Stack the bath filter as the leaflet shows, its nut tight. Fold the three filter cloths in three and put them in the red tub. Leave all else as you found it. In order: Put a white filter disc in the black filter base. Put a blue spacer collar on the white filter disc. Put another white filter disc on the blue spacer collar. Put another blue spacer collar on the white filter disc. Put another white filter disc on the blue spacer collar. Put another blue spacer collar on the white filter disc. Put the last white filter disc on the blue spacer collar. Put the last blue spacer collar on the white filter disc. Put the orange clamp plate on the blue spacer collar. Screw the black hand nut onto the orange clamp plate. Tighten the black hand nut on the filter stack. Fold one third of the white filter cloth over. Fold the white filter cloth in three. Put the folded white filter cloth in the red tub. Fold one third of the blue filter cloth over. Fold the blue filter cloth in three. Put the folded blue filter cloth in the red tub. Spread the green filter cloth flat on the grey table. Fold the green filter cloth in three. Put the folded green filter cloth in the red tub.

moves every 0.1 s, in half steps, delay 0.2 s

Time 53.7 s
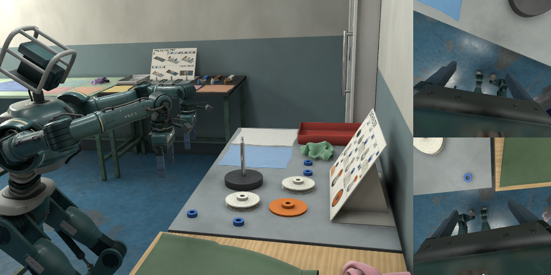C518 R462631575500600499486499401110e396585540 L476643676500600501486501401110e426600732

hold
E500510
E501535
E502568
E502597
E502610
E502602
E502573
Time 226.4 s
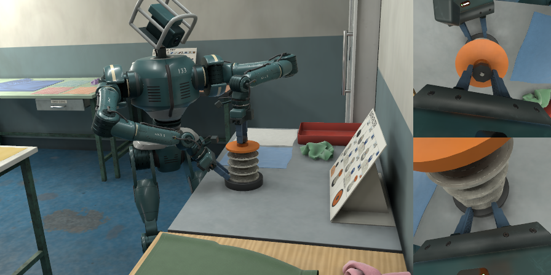C518 R511669645570571505507500400042e406602622 L527633645501600500545499589040e579573699

L497500499499516503500
hold
hold
L497500499499512503500
L497500499499522503500
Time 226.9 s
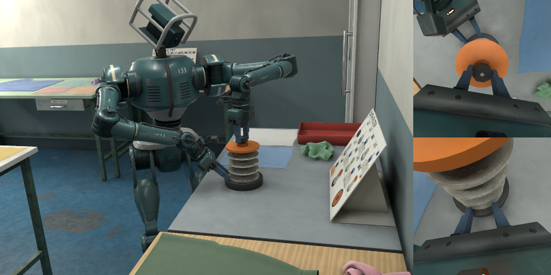C518 R511669645570571505507500400042e406602622 L527633645501600500563499578040e579574699

L497500499499534503500e501496502
L497500499499544503500
L497500499499550503500
R502514499 L497500499499548503500
L497500499499540503500
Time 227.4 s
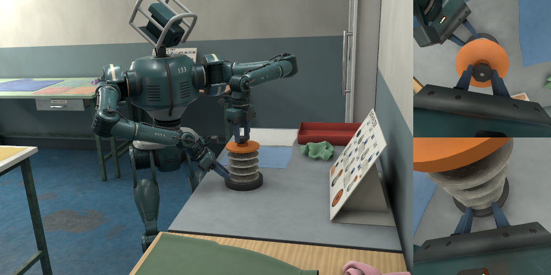C518 R511669646570571505507500400042e406601622 L527633645501600500581499559040e579574699

L497500499499530503500
hold
L497500499499506503500
hold
hold
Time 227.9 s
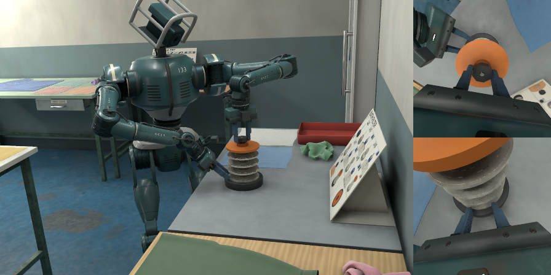C518 R511669646570571505507500400042e406601622 L527633645501600500593499536040e579574699

L497500499499510503500
L497500499499522503500
L497500499499534503500
L497500499499544503500e498494501
L497498499499548503500
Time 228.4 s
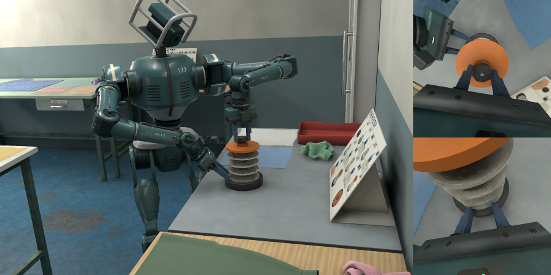C518 R511669646571571505507500400042e406601622 L527633645501600500596499526040e579575699

L497498499499548503500
L497498499499540503500
L497498499499530503500
L497498499499518503500
hold
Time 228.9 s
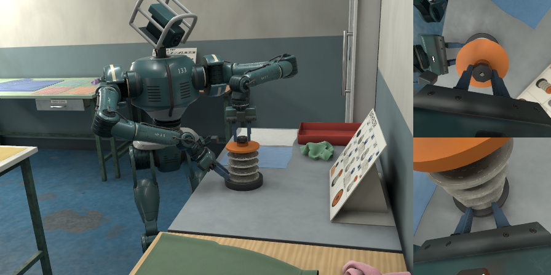C518 R511669646571571505507500400042e406602622 L527633645501600500599499489040e579574699

hold
L497498499501510502500
L497498499501522502500
L497498499499534503500
L497498499499544503500
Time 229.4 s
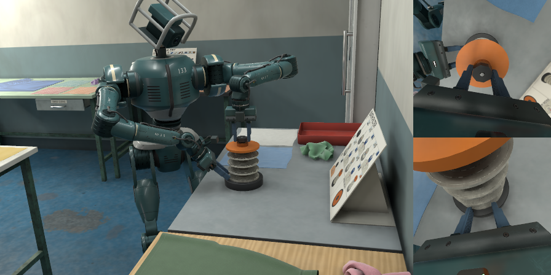C518 R511669646571571505507500400042e406602622 L527633645501600500598499480040e579575699

L497498499501548502500
L497498499501548502500
L497498499499540503500
L497498499501530502500
L497498499501518502500
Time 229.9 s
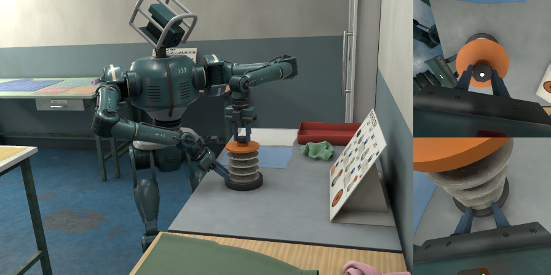C518 R511669646570571505507500400042e406602622 L527633645501600500584499445040e579576699

hold
hold
L497498499501500502516
hold
hold
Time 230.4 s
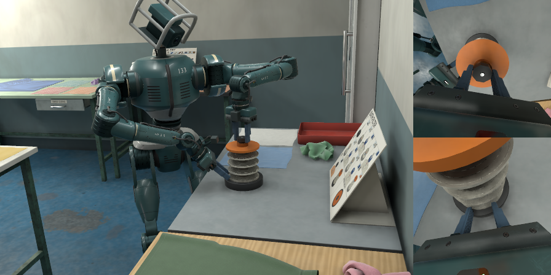C518 R511669646571571505507500400042e406602622 L527633645501600500578499437040e579576699

hold
L502502499500498500500e502492503
L502502499500478500500
L502500499500454500500
L502502499501426502500
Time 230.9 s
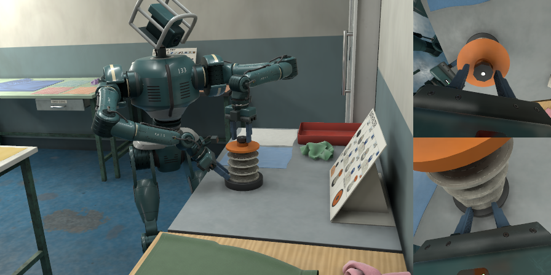C518 R511669646571571505507500400042e406602622 L527632645501600500579499438056e579575699

L502502499501404502500
L502502499500394500500e498492501
L502500499500392500500
L502500499500392500500
L503502501502392499500
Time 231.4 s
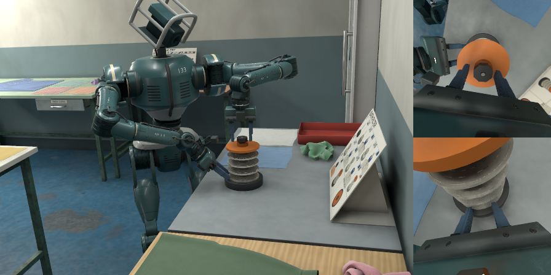C518 R511669646571571505507500400042e406602622 L527633645500600500600500501056e579575699

L502502499502392499500e498490497
L500500500501392502500
L500500500500390500500
L502502499500392500500
L501502497500392500500e500496500
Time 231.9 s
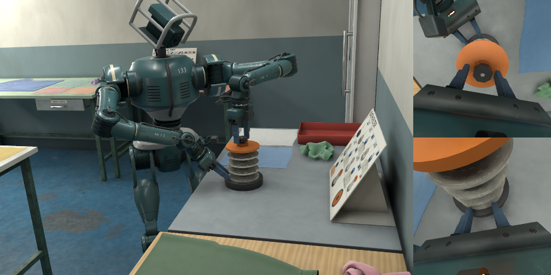C518 R511669646571571505507500400042e406602622 L527632646500600500547500588056e579573699

L502502499501390502500
L502500499501390502500
L502500499500394500500e498490501
L502500499502412499500
L500502500503438501500
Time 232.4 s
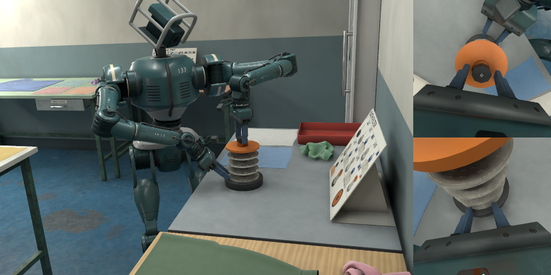C518 R511669646571571505507500400042e406602622 L527633645500600500452500588056e579572700

L502502499501466502500
hold
hold
L500502500500500500460
L502502499500500500460
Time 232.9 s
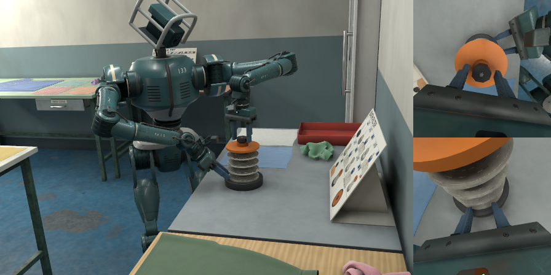C518 R511669646571571505507500400042e406602622 L527633645500600500422500563056e579572699

L502500499500500500460
L500500500500500500460
L498500501500502500490
L500500500500502500490
L500500500500500500490
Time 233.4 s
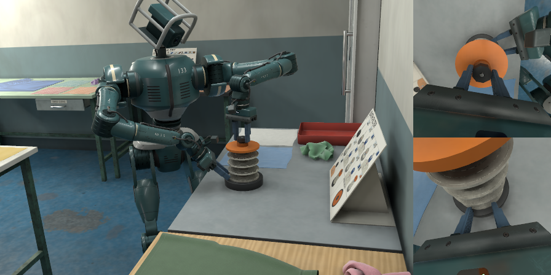C518 R511669646571571505507500400042e406602622 L527633645500600500422500563040e579572699

hold
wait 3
L498500501500508500500
L498500501500518500500
L500500500500530500500
L500500500500538500500
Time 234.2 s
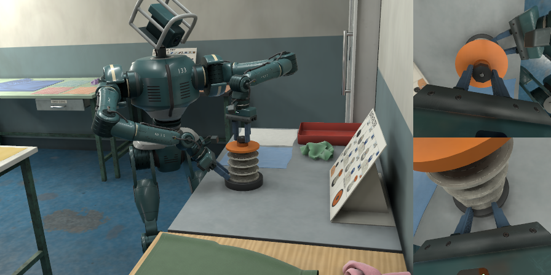C518 R511669646571571505507500400042e406602622 L527633645500600500425500566040e579572699

L500500500500540500500
L500500500500538500500
L500500500500534500500
L500500500500524500500
L500500500500514500500
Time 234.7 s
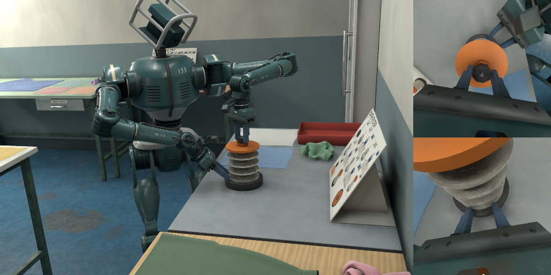C518 R511669646571571505507500400042e406602622 L527633645500600500449500586040e579573699

hold
hold
L500500500500508500500e501494502
L500500500500518500500e501494502
L500500500500530500500
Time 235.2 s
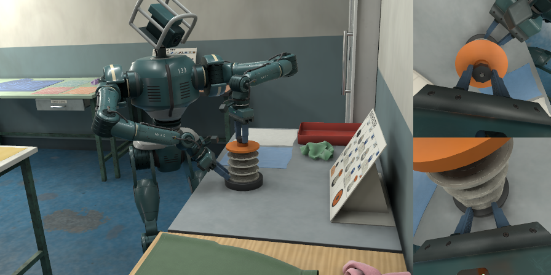C518 R511669646571571505507500400042e406602622 L527633645500600500457500590040e579573699

L500500500500536500500
L500500500500540500500
L500500500500540500500
L500500500500534500500
L500500500500526500500
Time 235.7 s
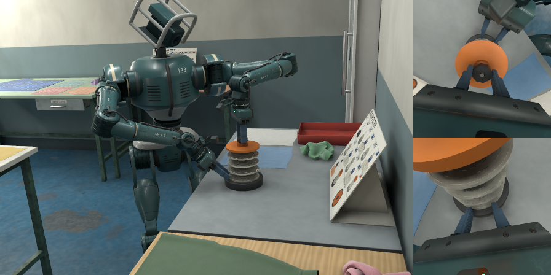C518 R511669646571571505507500400042e406602622 L527633645500600500484500599040e579573699

hold
L502500499500506500500
hold
hold
hold
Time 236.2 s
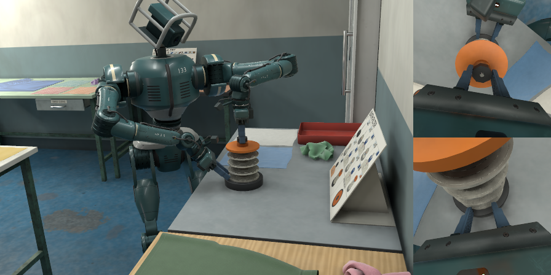C518 R511669646571571505507500400042e406602622 L527633645500600500498500600040e579573699

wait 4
L503502498500512500500
L503502498500522500500
L503502498500536500500e498494501
L503502498500546500500
L503502498500550500500
L503500498498550501500
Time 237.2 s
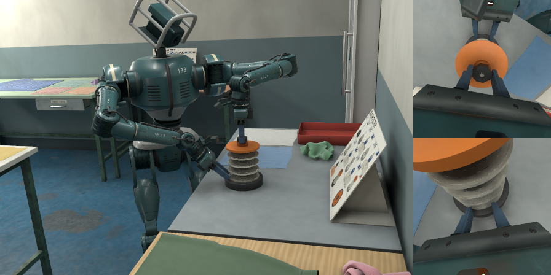C518 R511669646571571505507500400042e406602622 L527633646500600500515499599040e579573699

L502500496498542501500
L502500496498532501500
L502500496498520501500
hold
hold
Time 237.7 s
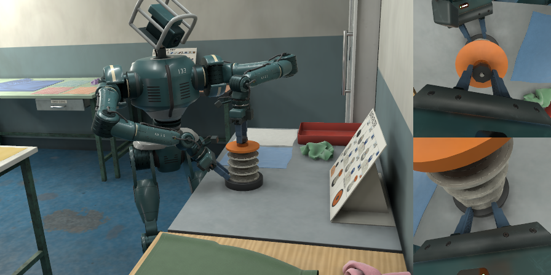C518 R511669646571571505507500400042e406602622 L527633646501600501546499589040e579574699

L502500496498516501500
L502500496498526501500
L502500496498538501500
L502500496498548501500
L502500496498554501500e501498502
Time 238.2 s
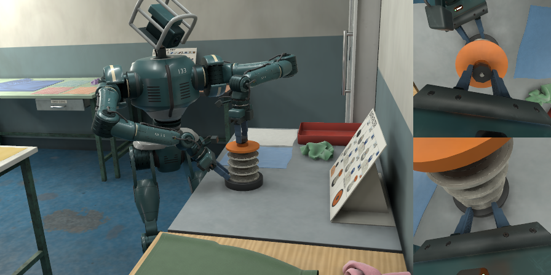C518 R511669646571571505507500400042e406602622 L527633646501600501555499584040e579574699

L502500496498554501500
L501500497498546501500
L499500498500534500500
L499500498500520500500
hold
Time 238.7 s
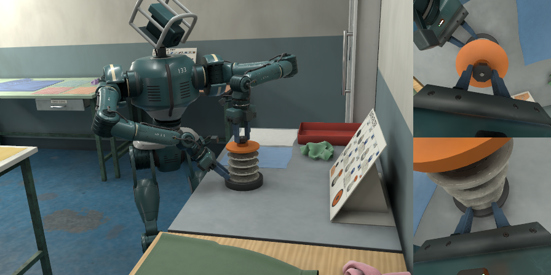C518 R511669646571571505507500400042e406602622 L527633646501600500582499557041e579574699

hold
L501500497498514501500
L501500497498524501500
L499500498500536500500
L499502498500546500500
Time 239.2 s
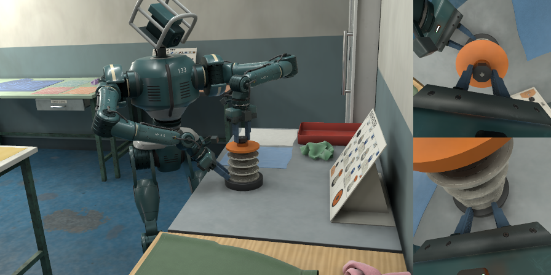C518 R511669646571571505507500400042e406602622 L527633646501600500586499550040e579574699

L501502497498550501500e498494501
L499502498501552502500
L499500498500546500500
L499500498500536500500
L500500500500522500500
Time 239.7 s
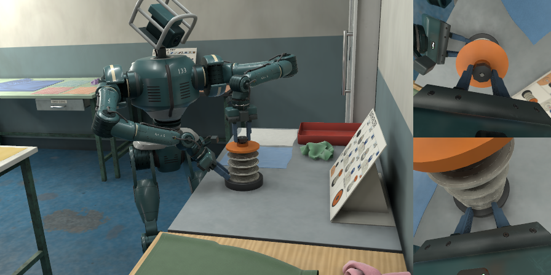C518 R511669646571571505507500400042e406602622 L527633645501600500599499514040e579574699

hold
L500500500500510500500
hold
hold
hold
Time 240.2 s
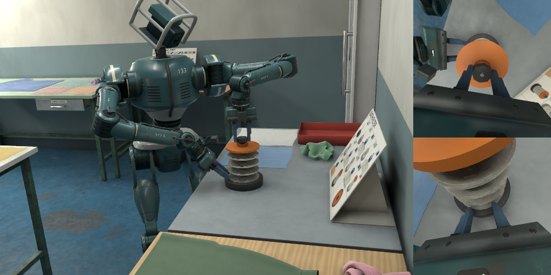C518 R511669646571571505507500400042e406602622 L527633645501600500600499505040e579574699

hold
L500500500501512502500
L500500500501518502500
L500500500500526500500
L500500500500532500500
L500500500500534500500
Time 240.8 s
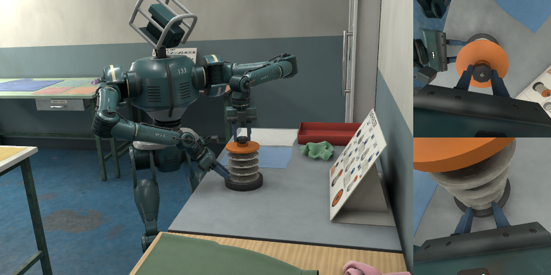C518 R512669646571571505507500400042e406602622 L527633645501600500600499498040e579574699

L500500500500534500500
L500500500500530500500
L500500500501522502500
L499500498499514503500
hold
